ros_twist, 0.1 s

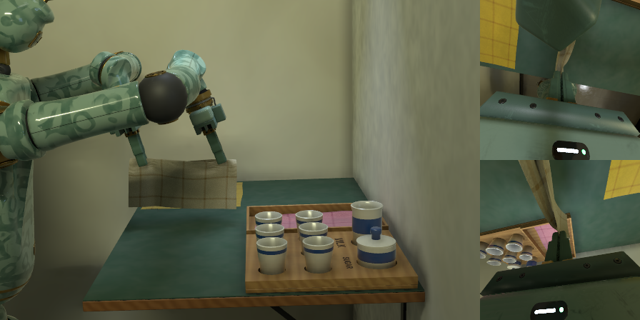R 581 -80 157, 31 -11 -94, 30 95 -1, 2. L 413 -26 157, 25 -8 -96, -32 -95 0, 2. Base. Camera 192 -1526 467, 28 94 -21, 95 -30 -4

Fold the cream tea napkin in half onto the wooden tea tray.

right_twist: {linear: {x: 0.001, y: 0.000, z: 0.040}, angular: {x: 0.00, y: 0.00, z: 0.00}}
right_gripper: {position: 0.000}
left_twist: {linear: {x: -0.005, y: -0.001, z: 0.046}, angular: {x: 0.00, y: 0.00, z: 0.00}}
left_gripper: {position: 0.001}
cmd_vel: {linear: {x: 0.000, y: 0.000}, angular: {z: 0.00}}
